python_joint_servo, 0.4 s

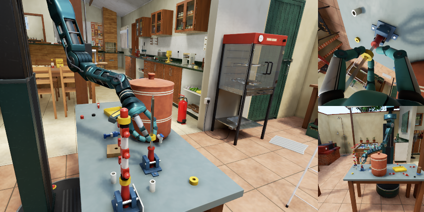R joints 56 16 66 -49 -34 -90, 360 -473 136, 38 -39 -84, 33 91 -27, 33, tips 0 -25 153, 20 12 152, -22 13 153. Torso joints 812. Base. Camera 127 -1066 456, 40 87 -30, 91 -41 4
arm.servo_j([0.977, 0.288, 1.157, -0.854, -0.600, -1.562])
arm.gripper.move(0.033)
arm.move_thumb(0.000, -0.025, 0.153)
arm.move_index(0.020, 0.012, 0.152)
arm.move_middle(-0.022, 0.013, 0.153)
torso.move(0.812)
base.move(0.000, 0.000, 0.000)

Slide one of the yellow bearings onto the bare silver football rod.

arm.servo_j([0.975, 0.336, 0.936, -1.089, -0.505, -1.286])
arm.gripper.move(0.030)
arm.move_thumb(0.000, -0.024, 0.152)
arm.move_index(0.020, 0.011, 0.152)
arm.move_middle(-0.020, 0.012, 0.151)
